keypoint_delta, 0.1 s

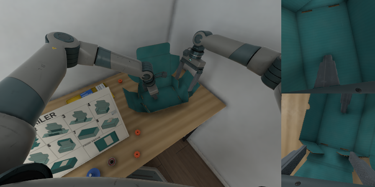R 259 577 513, -16 95 -25, -39 17 90, 117. L 94 666 469, 27 96 8, 27 1 -96, 0. Base. Head 5 53. Camera 1483, 0 80 60, 100 0 0

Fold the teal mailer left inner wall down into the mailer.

R501516484504509514490494500 L500510500501500494498500503 B500500500
